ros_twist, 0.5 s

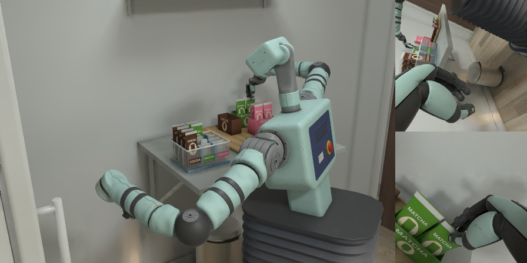R 498 -645 157, 6 -4 -100, 82 -57 7, 1, tips 13 31 105, 20 44 105, 6 45 105. L 433 375 21, 32 -16 -93, 23 97 -8, 13, tips 12 -27 104, 21 -53 105, 5 -52 105. Base. Camera -340 1252 701, 49 -80 -33, -86 -51 -2

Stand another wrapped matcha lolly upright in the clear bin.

right_twist: {linear: {x: 0.000, y: 0.000, z: 0.093}, angular: {x: 0.00, y: 0.00, z: 0.00}}
right_gripper: {position: 0.000}
right_thumb: {thumb_x: 0.000, thumb_y: 0.015, thumb_z: -0.009}
right_index: {index_x: -0.003, index_y: -0.011, index_z: -0.004}
right_middle: {middle_x: -0.001, middle_y: -0.011, middle_z: -0.005}
left_twist: {linear: {x: 0.000, y: 0.000, z: 0.000}, angular: {x: 0.00, y: 0.00, z: 0.00}}
left_gripper: {position: 0.014}
left_thumb: {thumb_x: 0.000, thumb_y: 0.000, thumb_z: 0.000}
left_index: {index_x: 0.000, index_y: 0.000, index_z: 0.000}
left_middle: {middle_x: 0.000, middle_y: 0.000, middle_z: 0.000}
cmd_vel: {linear: {x: 0.000, y: 0.000}, angular: {z: 0.000}}
